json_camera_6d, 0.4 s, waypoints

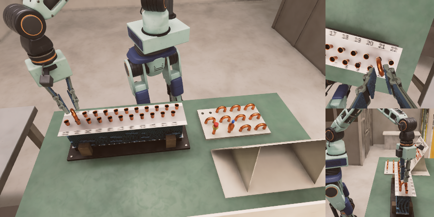R -313 -10 655, 2 68 73, -81 44 -38, 21. Base. Camera 713, -1 -68 -73
{"arm": {"position": [-0.313, -0.010, 0.655], "rotation": [0.582, 0.587, -0.563, -0.813, 0.437, -0.384], "gripper": 0.021}, "base": [0.000, 0.000, 0.000]}

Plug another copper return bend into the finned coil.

{"arm": {"position": [-0.260, -0.032, 0.647], "rotation": [0.618, 0.567, -0.545, -0.786, 0.464, -0.408], "gripper": 0.027}, "base": [0.000, 0.000, 0.000]}
